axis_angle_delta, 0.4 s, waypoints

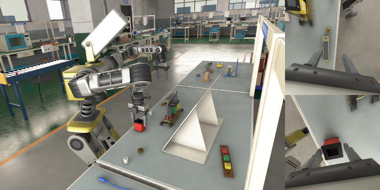R 270 -32 48, 0 0 -100, 90 -43 0, 71. L 379 370 192, 0 0 -100, -87 50 0, 64. Base. Camera 467 -997 612, -16 91 -37, 99 15 -6

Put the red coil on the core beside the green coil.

right position: 0.0 0.0 -0.1; gripper: 4.4
left position: 0.0 0.0 0.0
base: 0.0 0.0 0.0
